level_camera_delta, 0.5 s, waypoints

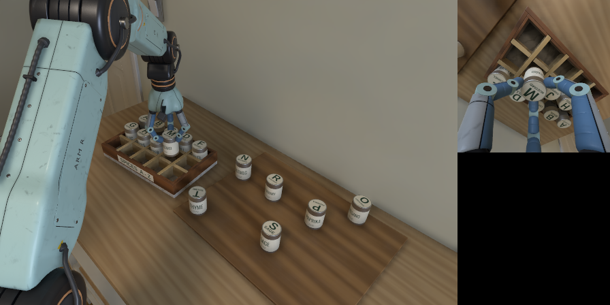R -157 557 783, 1 100 0, -89 0 45, 38, tips 0 -27 146, 23 14 146, -23 13 146. Base. Camera 678, 1 62 79, 100 -1 0

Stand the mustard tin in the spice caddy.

R500523500500500500485t500517492i482487491m519487490 B500500500
